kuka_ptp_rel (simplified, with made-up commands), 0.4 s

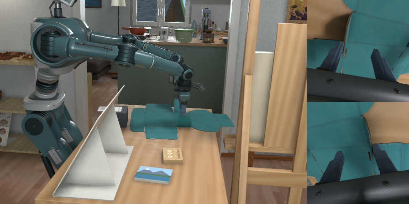R joints 85 12 -111 42 -60 64 -156, 613 -90 89, 1 30 -95, -1 -95 -30, 55. L joints 81 20 -98 46 109 -68 20, 612 142 90, 1 -31 -95, -1 -95 31, 54. Torso joints 414. Base. Camera 414 -1687 590, 4 96 -28, 100 -3 2

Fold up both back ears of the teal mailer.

R: PTP_REL {A1 -3.91, A2 -0.13, A3 5.95, A4 -0.31, A5 3.98, A6 -3.84, A7 -4.30}
R: GRIP(54.5)
L: PTP_REL {A1 -4.18, A2 -0.67, A3 6.07, A4 -0.35, A5 4.12, A6 2.98, A7 -3.39}
L: GRIP(53.7)
